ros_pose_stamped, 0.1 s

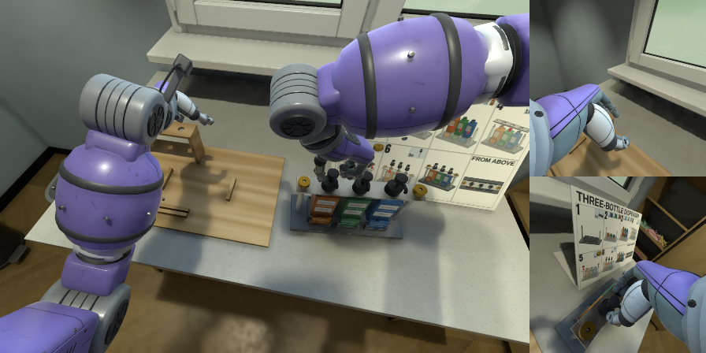R 439 -120 187, -1 0 -100, 27 -96 0, 39, tips 15 20 125, 24 73 125, 6 76 125, -10 40 66. L 539 157 242, 45 -44 -78, -71 -71 0, 26, tips 15 -19 124, 15 -76 126, 6 -44 74, -10 -41 66. Base. Head 3 54. Camera 147 4 573, 58 3 -81, 5 -100 0
right_pose: {position: {x: 0.4386, y: -0.1196, z: 0.1871}, orientation: {x: -0.991, y: -0.137, z: 0.004, w: 0.001}}
right_gripper: {position: 0.0394}
right_thumb: {thumb_x: 0.0152, thumb_y: 0.0203, thumb_z: 0.1246}
right_index: {index_x: 0.0240, index_y: 0.0730, index_z: 0.1250}
right_middle: {middle_x: 0.0059, middle_y: 0.0763, middle_z: 0.1250}
right_ring: {ring_x: -0.0099, ring_y: 0.0403, ring_z: 0.0661}
left_pose: {position: {x: 0.5386, y: 0.1571, z: 0.2421}, orientation: {x: 0.871, y: -0.362, z: 0.308, w: 0.127}}
left_gripper: {position: 0.0260}
left_thumb: {thumb_x: 0.0149, thumb_y: -0.0186, thumb_z: 0.1243}
left_index: {index_x: 0.0149, index_y: -0.0755, index_z: 0.1259}
left_middle: {middle_x: 0.0062, middle_y: -0.0437, middle_z: 0.0738}
left_ring: {ring_x: -0.0098, ring_y: -0.0405, ring_z: 0.0661}
base: {forward: 0.0000, left: 0.0000, turn_left: 0.000}
head: {pan: 0.051, tilt: 0.948}

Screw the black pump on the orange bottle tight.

right_pose: {position: {x: 0.4388, y: -0.1195, z: 0.1985}, orientation: {x: -0.950, y: -0.311, z: 0.003, w: 0.005}}
right_gripper: {position: 0.0387}
right_thumb: {thumb_x: 0.0149, thumb_y: 0.0200, thumb_z: 0.1247}
right_index: {index_x: 0.0240, index_y: 0.0731, index_z: 0.1249}
right_middle: {middle_x: 0.0059, middle_y: 0.0742, middle_z: 0.1250}
right_ring: {ring_x: -0.0099, ring_y: 0.0403, ring_z: 0.0662}
left_pose: {position: {x: 0.5385, y: 0.1571, z: 0.2421}, orientation: {x: 0.871, y: -0.362, z: 0.308, w: 0.127}}
left_gripper: {position: 0.0261}
left_thumb: {thumb_x: 0.0151, thumb_y: -0.0187, thumb_z: 0.1243}
left_index: {index_x: 0.0149, index_y: -0.0752, index_z: 0.1259}
left_middle: {middle_x: 0.0061, middle_y: -0.0438, middle_z: 0.0741}
left_ring: {ring_x: -0.0098, ring_y: -0.0404, ring_z: 0.0654}
head: {pan: 0.049, tilt: 0.946}
